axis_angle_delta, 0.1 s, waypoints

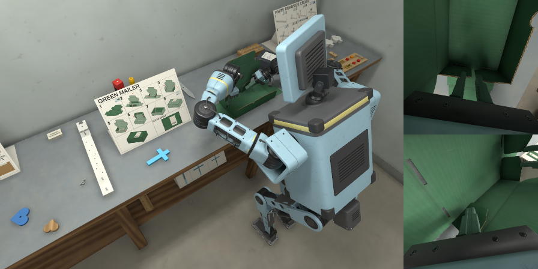R 583 -84 39, 34 63 -70, 0 75 67, 0. L 532 116 73, 3 0 -100, -100 9 -3, 22. Base. Camera -228 816 1053, 51 -35 -78, -57 -82 0

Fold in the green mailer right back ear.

right position: -2.3 -3.0 0.0; rotation: 0.20 -0.26 -0.94 0.2
left position: 0.2 0.1 -2.1; rotation: 0.15 0.98 -0.10 1.5; gripper: 2.6
base: 0.0 0.0 0.0
